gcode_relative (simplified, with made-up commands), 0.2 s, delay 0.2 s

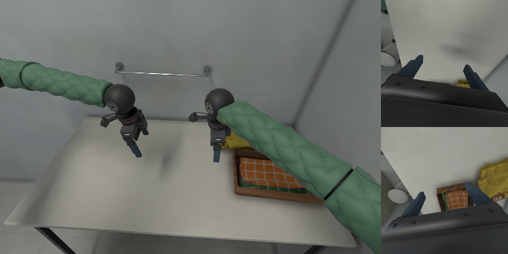R 758 -167 229, 10 -1 -99, 90 42 9, 99. L 641 88 229, 15 -11 -98, 90 42 9, 100. Base. Camera 264 -315 745, 68 36 -64, 48 -88 2

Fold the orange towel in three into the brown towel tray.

T1 G91 G1 X-11.3 Y28.7 Z0.9 A0.7 B0.5 C0.6 S108.4
T2 G91 G1 X-13.9 Y27.9 Z0.4 A0.1 B0.2 C0.5 S107.6
